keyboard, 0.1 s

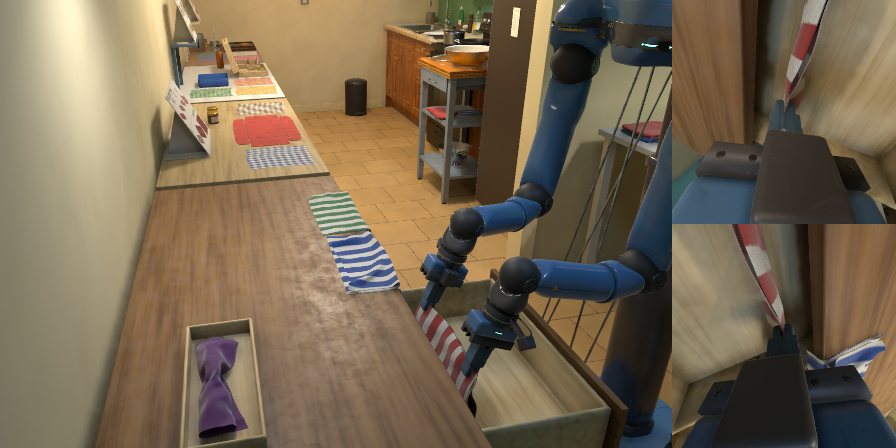R 207 754 1149, -37 93 -7, -91 -38 -18, 3. L 258 754 910, -36 93 -7, 91 37 19, 3. Base. Camera 1540, -1 42 91, 100 2 0

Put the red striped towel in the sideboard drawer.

R> d8 f9 w1 x3 L> d9 f9 w2 x3
